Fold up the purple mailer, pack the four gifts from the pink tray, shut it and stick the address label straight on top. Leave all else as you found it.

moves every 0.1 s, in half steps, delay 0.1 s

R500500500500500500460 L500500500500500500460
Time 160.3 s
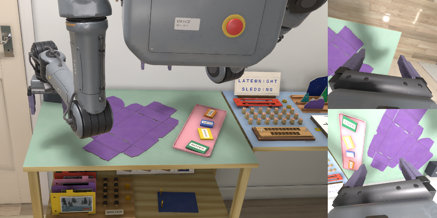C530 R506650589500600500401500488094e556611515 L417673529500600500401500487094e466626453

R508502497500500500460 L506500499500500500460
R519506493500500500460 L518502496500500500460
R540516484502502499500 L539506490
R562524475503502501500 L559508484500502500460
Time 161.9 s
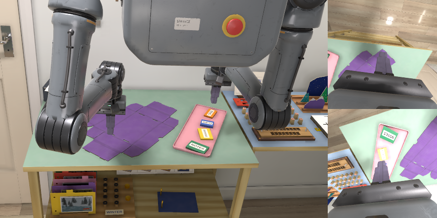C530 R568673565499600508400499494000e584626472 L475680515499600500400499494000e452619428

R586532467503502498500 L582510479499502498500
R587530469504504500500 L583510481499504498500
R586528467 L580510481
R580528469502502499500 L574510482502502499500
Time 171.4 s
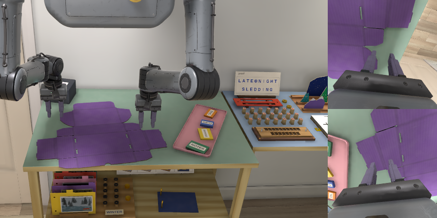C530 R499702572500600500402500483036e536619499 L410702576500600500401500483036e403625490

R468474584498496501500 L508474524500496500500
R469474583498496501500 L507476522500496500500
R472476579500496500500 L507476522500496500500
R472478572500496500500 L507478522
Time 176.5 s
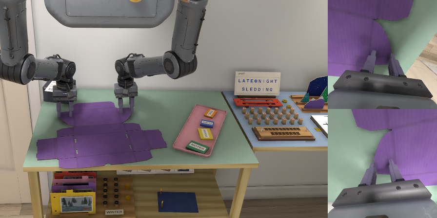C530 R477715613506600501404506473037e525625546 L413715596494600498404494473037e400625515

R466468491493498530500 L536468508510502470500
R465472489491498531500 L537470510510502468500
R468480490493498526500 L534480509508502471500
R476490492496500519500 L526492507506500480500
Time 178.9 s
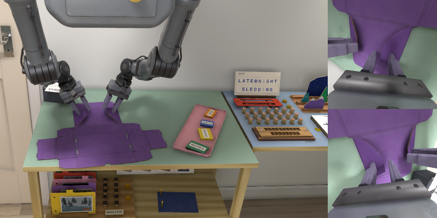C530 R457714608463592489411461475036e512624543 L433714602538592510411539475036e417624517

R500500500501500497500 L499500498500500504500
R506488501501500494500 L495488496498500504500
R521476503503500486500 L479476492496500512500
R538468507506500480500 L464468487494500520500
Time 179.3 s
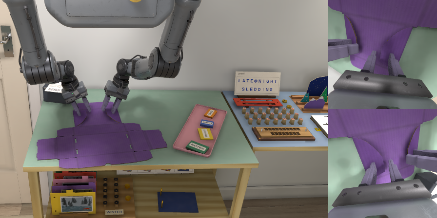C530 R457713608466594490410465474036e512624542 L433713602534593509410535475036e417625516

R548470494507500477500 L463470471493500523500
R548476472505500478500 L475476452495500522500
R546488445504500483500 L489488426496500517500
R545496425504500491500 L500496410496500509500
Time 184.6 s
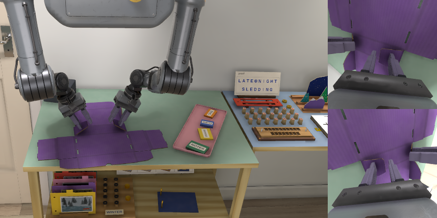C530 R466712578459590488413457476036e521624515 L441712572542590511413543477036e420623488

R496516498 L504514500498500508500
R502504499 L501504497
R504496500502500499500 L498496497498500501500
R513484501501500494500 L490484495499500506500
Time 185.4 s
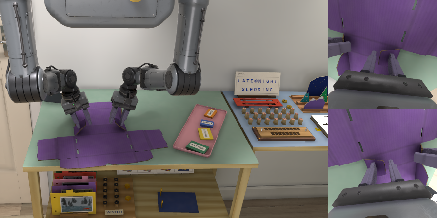C530 R472708579475597493407474474036e530624512 L436708570525597507407526475036e414623482

R550490464504500483500 L474490443496500517500
R555498452503500489500 L479498428496500512500
R562502452502500492500 L472502425498500508500
R573504461503500493500 L457504432499500506500
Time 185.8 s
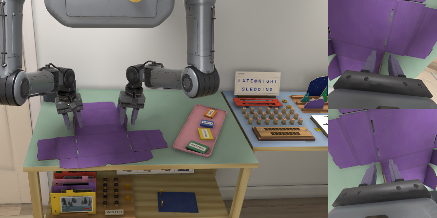C530 R484706571487599496405486473036e543620506 L430707557514599504405514474036e404619471

R585508473502500496500 L440508434499500506500
R591510483501500497500 L431512439499500506500
R590512489501500494500 L429514443
R583520497 L430520456499500503500
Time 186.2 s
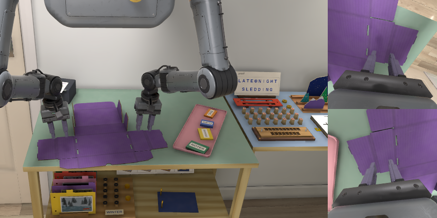C530 R500708566489599497404489473036e550616500 L419708544510599503404511474036e400615462

R572530509 L438530473
R546532513 L452532488
R522528509 L473530495
R509524504 L490524499498500501500
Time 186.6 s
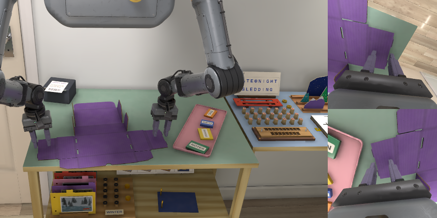C530 R516714567491600498404491473036e554615500 L405715537509600503404509474036e398613460

R503520501 L500518500
L500510500
R500504500 L499504498
hold
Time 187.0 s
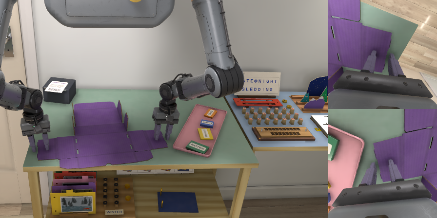C530 R517718567492600497404491473036e555616501 L404718537509600502404509474036e397614461

hold
R497500499 L502502499
R491500496 L511502503
R484500493 L521502503
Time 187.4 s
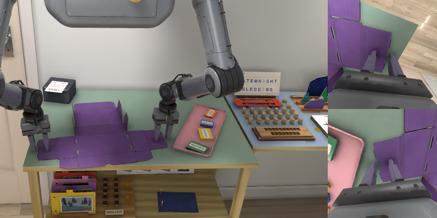C530 R516718567492600498404491473036e555616501 L404718537508600502404508473036e397614461

R484498493 L527502505
R489498497500500496500 L521500503499500503500
R486494497503498489500 L519496504498502508500
R485488495505498482500 L519488507497502514500
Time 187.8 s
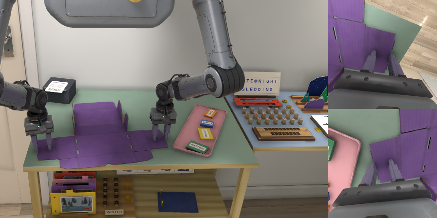C530 R515717567496600498404495474037e555616502 L406718537504600501404504473037e396614462

R482482495506498487500 L520482506497502514500
R480478494502500496500 L525478506
R472472494497500511500 L530472507503500489500
R467468492494498525500 L534466509507500474500
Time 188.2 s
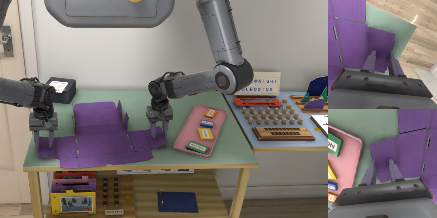C530 R514713567506600501404506474037e562614506 L407714537495600498404494473038e389613464

R463466490491498531500 L540466511510502468500
R463470490491498531500 L541470509510502468500
R469482491494500525500 L537480510507502474500
R477494493496500517500 L528492506505500482500
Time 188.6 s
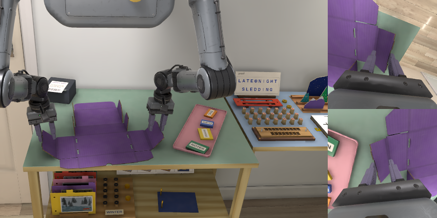C530 R509705565487599496405486474037e545615493 L412705539514599503405514474037e409612458

R491504496 L515504502502500492500
R502512499500500500500 L503512498500500500500
R515518498503500493500 L492518491499500506500
R523516488503498489500 L489518479496502509500
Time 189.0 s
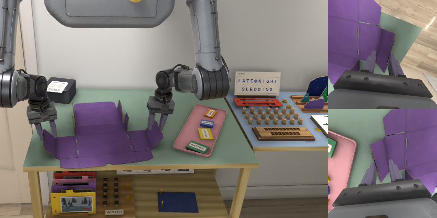C530 R510706565488599497404488474036e546614493 L411706538512599504404513473036e407612457

R517506459502498492500 L509508454496500509500
R504496431501500494500 L533496439499500506500
R487498416 L556498434
R472508418501500502500 L566508444502500499500
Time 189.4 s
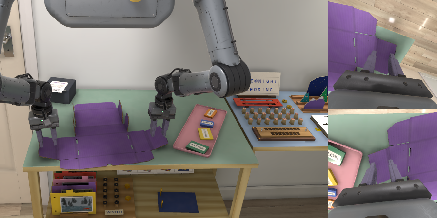C530 R511706552493600498404493473036e559608489 L417707527508600502404508474036e397606450

R470526429 L561526455
R476540442 L549540462
R486540466498500501500 L530540481501500497500
R494534487 L512532493
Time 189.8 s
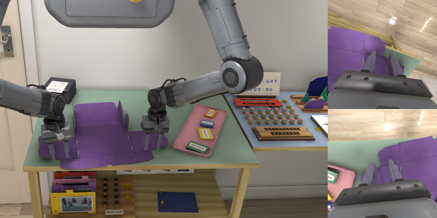C530 R506713540492600498404492473036e563605489 L428713519508600502404508474036e395605450

R497524499 L503524498
R500516500 L500516500
L501508502
R500504500
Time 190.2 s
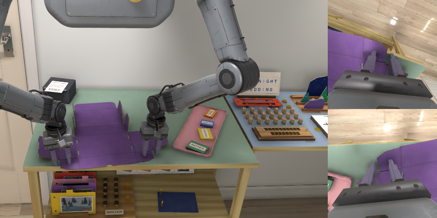C530 R506717539492600497404491473036e561607490 L429718518509600502404509474036e397607451

L500502500
R500500500
R499498498 L503502501
R494500494 L513502499
R489500490 L525502498500500500500
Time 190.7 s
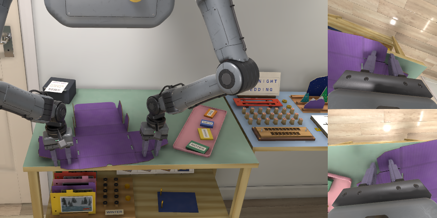C530 R506718539492600497404491473036e561607490 L429718518509600502404509473036e397607451

R487500491502500499500 L526502500
R490498495502500496500 L520502502499500503500
R486494497503498489500 L521496503496500509500
R486488497504498483500 L521488503495500515500
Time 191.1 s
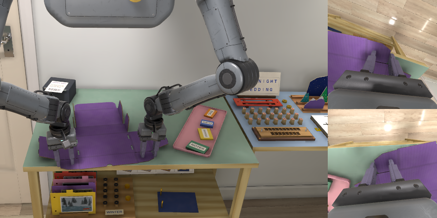C530 R504718538496600499404496473037e562608493 L431718518504600501404504473037e397609454

R482480495504498488500 L522482505497502514500
R479476492502500496500 L522476505
R473470491497500511500 L529468508504500488500
R468466490493498523500 L534464509507500474500
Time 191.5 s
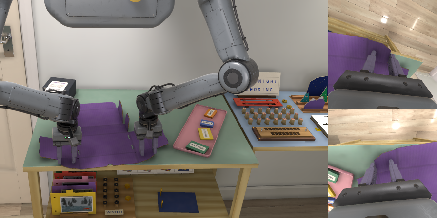C530 R504714538506600502404506473037e564610498 L432715518494600498404494473037e394611458

R462464488491498531500 L540462511509502469500
R462468488491500531500 L541466509509502469500
R468480490493500526500 L536478508507502474500
R480494491496498517500 L525492506505500482500
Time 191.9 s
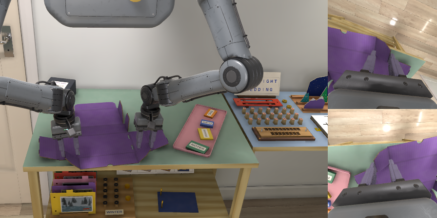C530 R499705537488599496404488474037e560603484 L437705520512599503404512473037e399603447

R503510498 L502510499504500491500
R524526504500500500500 L481526493502500499500
R533534508 L470534490500502500500
R533536508 L470536490
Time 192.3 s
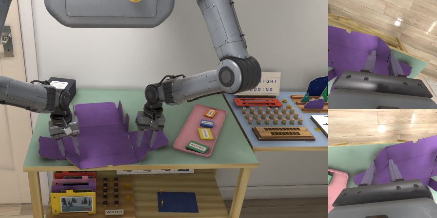C530 R501708538486599496405485473036e560604484 L434708519514599504405515473036e400603447

R522536505497500507500 L480536494502500492500
R504532502497500514500 L496532500504500488500
R486514497496500519500 L512514504505500482500
R473494491493500523500 L526494507506498475500
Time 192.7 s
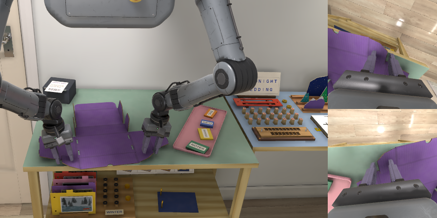C530 R504715538479598494406478474036e556606484 L432715518521598506406522474036e402604448

R468476490493500526500 L533476508506500472500
R459466488493500526500 L540466511507500474500
R455466485493500523500 L547464511507500477500
R454470487494500520500 L547468511504500481500
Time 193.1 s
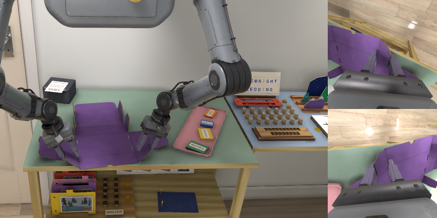C530 R498710536463593490411462475036e554606483 L438711520537592510411539475036e404604447

R448482485 L551482513503500489500
R447498486 L553498516
R448516485 L550516516
R457530487 L543530513
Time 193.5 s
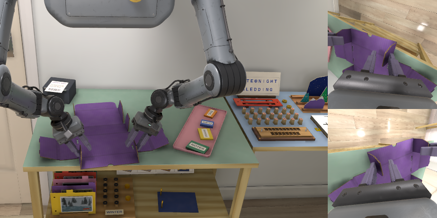C530 R486707533455589487415454476036e549607482 L450707523545588513415547476036e409605449

R469540491504500491500 L532540510497500511500
R479542497506500480500 L520542506496502519500
R491526496 L511526503495500515500
R499508498501500494500 L503508501499500506500
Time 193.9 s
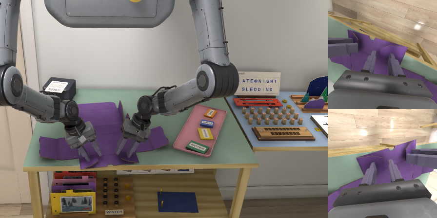C530 R480714531462592489411461475036e546608483 L456714525539592511412540476036e412608452

R502498499 L500500500501500502500
R506490501501500497500 L496492498499500503500
R518476505502500492500 L485478495497500507500
R530464510505500485497 L471468492497500514500
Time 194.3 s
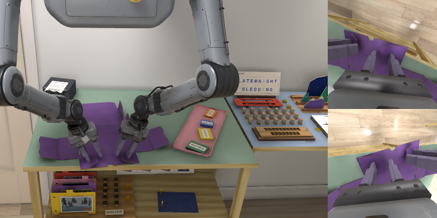C530 R481713532467594490410465475036e547607482 L456713525534594509410535475036e411607451

R540464515507500477500 L460470489498500520500
R546470521507500474500 L455480488498500523500
R530482514505500482500e556502536 L469490491498500515500
R510494505503500493497e553508547
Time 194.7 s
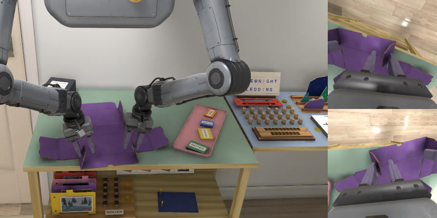C530 R488706535481598494406480474033e554605483 L448708523521597507406523474036e406605449

Re543510546
R500500500500500500497e536508546 L500500500500500500497
R504486514501500490500e529512550 L494500499506498506500
R508466535502498477500e519520561 L487500499515498512500
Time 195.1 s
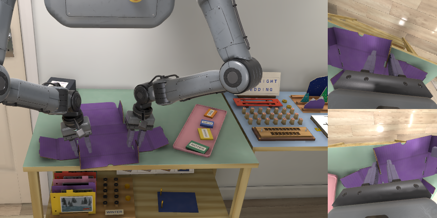C530 R490705535484599496405483473027e565607493 L447707522519598507406520474036e405605448

R501460551497498476500e489530550 L486500497524498516500
R493468564490500480500e451536524 L492502498528496515500
R484484576485500483500e403544500 L496502498531496516497
R479498584478500488500e368546500 L496502500533496515500
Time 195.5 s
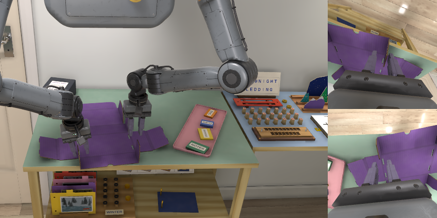C530 R490698546500600493404498473027e562613503 L444707522509597523404515475033e400604447

R474504583471500492500 L496502500532496513497
R478504589470500490500 L498500501530498514500
R475504589471500492500 L500500500530498514500
R474504587473500491500 L497500499532496513500
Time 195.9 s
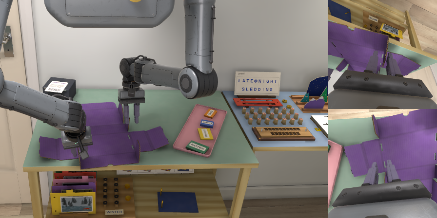C530 R485698567508595471404500473027e528624513 L444708522496588548403509476027e404602445

R477504583473500491500 L497500499532496513500
R479506579474500493500 L500498500530496514500
R483512560480500494500 L500498500531496516500
R490520537485500495500 L499498498533498515500
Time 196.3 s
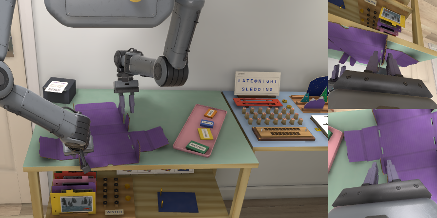C530 R479699585513587452404500473027e513625537 L443707522486573567403505475027e411603446

R498530508492500498500 L500498496529498512500
R503536489497500499500 L498498497526496512500
R505532482 L499498498522498509500
R504522488 L499498498516500507500
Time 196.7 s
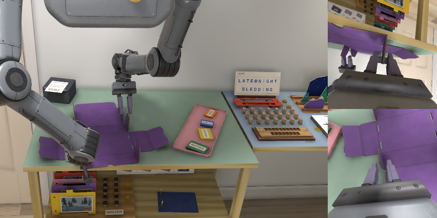C530 R479706586515583447404500473027e511624542 L443707521478555581404501474027e420605450

R501512494 L497498499
L500500500503498501500
hold
R502500499500500500497 L500500500500500500497
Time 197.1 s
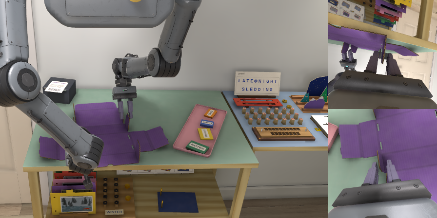C530 R479708585515584447404500473027e511624542 L443707521477550584404500473027e422606451

hold
L500500500
hold
R500500500500500500497 L501500502500500500497
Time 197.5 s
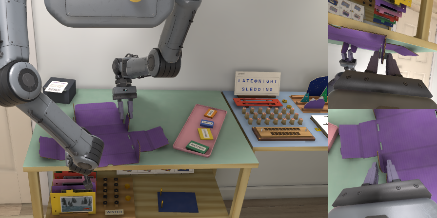C530 R479708585515584447404500473024e511624542 L443707521477550584404500473024e422606451

L500500500
R500500500500500500497 L500500500500500500497
hold
R500500500500500500497 L500500500500500500497
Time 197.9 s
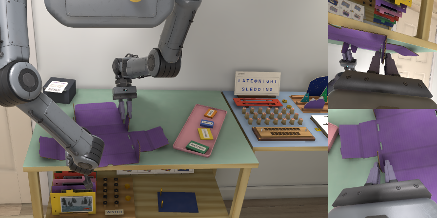C530 R479708585515584447404500473018e511624542 L443707521477550584404500473018e422606451

hold
R500500500500500500497 L500500500500500500497
hold
R500500500500500500497 L500500500500500500497
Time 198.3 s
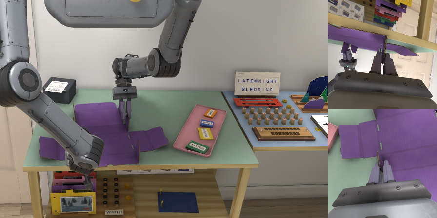C530 R479708585515584447404500473012e511624542 L443707521477550584404500473012e422606451

hold
R500500500500500500497 L500500500500500500497
hold
hold
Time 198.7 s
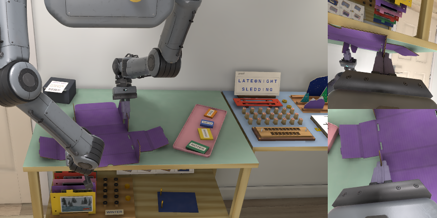C530 R479708585515584447404500473002e511624542 L443707521477550584404500473005e422606451

hold
R501500502 L501498502492500498500
R503500501 L503496505483498496507
R501500502 L499494510474498493500e461492482
R500500500500498500500 L496494517469500491497
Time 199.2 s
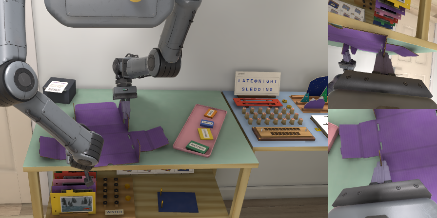C530 R480708585515584448404500473002e512624542 L443706521477558578404500473002e417604449

R497500502 L491494520466500491500
R497500502 L492496521465500489500
R497500502 L492498524465500489507
R495500503 L490498525465500489507
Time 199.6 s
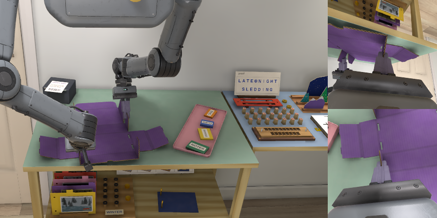C530 R479708586515584448404501473002e511624543 L442705525483578560404500473002e410603446

R493500504 L490500525465498489500
R493500504 L488502526466498491500
R494498501507500503500 L488502526466500491500
R494494499515500505500 L486504527465498489500
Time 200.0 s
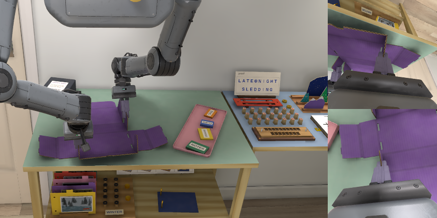C530 R478708587515584449404501473002e511624542 L440705530490593536404500473002e409606449

R497492495524498508500 L487506525465498489500
R499490491530498510500 L489508524466498491507
R500490488532498510500 L489510524466498491500
R498490489535498511500 L489512524466500491500
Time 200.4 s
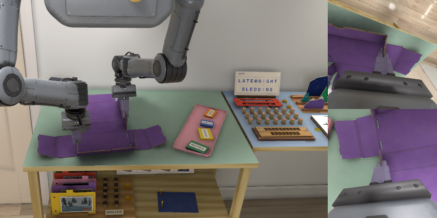C530 R478706585510594467404501473002e520626530 L438705534498600509404500473002e412613459

R498490489536498513500 L489514524466500491500
R499492487536498513500 L488516522466500491500
R500494486535498511500 L489518521467500492500
R501494483535498511500 L490518518470498493500
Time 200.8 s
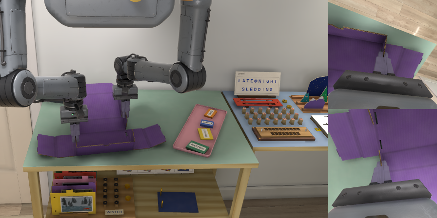C530 R478704583503600494404501473002e537625521 L436707539506598480404501473002e415620474

R501496483536498513500 L492520517472498494500
R500498481536498513500 L491520515478500495500
R502498480535498511500 L492520517500500500500
R502500480535498511500 L491520520523500507500
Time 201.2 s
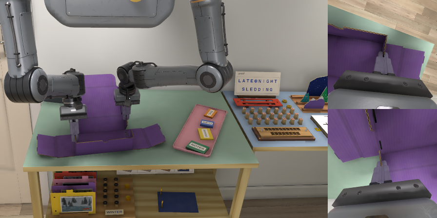C530 R479703580496598519404501473002e554621524 L435709541512591459404501473002e418623484

R502502477535498514500 L492518517536500513507
R503504479534498512500 L492514517541500512500
R502506480535498511500 L492512514543498513500
R500506481535498511500 L493510516546498513500
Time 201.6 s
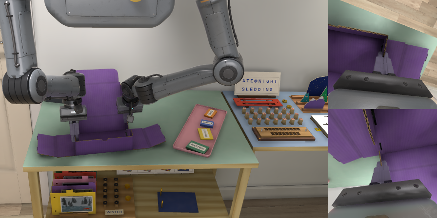C530 R480704576488589545404500473002e562618529 L435711543508597475404501473003e418621478

R502506480535498511500 L494508513543500513500
R502508480535496511500 L494508513542500511500
R499512484534496509500 L494508513542498511500
R500514486531498509500 L495506508537498510500
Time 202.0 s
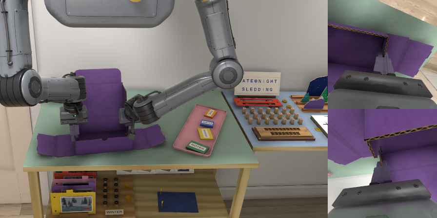C530 R482706572481569570404500473002e558620522 L434710546499600506404501473003e418615465

R499514487524498508500 L497506507523500507500
R500512488518498505500 L498508504511500503523
hold
hold
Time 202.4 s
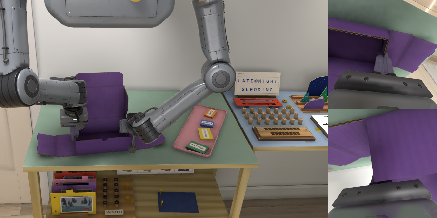C530 R482707570477555581404500473002e553621519 L434710547495598518404500473003e418614462

hold
hold
hold
L499502498503500501500
